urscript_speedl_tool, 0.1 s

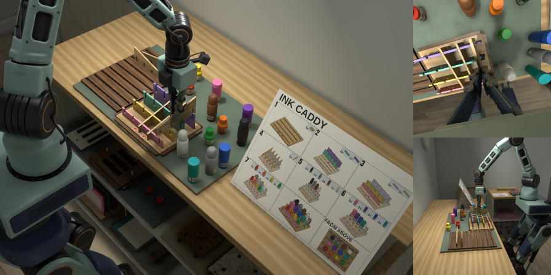R -38 991 1067, -1 100 0, 69 1 -73, 4. Base. Camera 1910, 4 71 70, 100 -5 0

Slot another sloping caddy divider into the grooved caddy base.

speedl(in_tool([-0.001, 0.003, 0.067, 0.00, 0.00, 0.00]), a=5)
rq_move(255)
set_base([0.000, 0.000, 0.00])
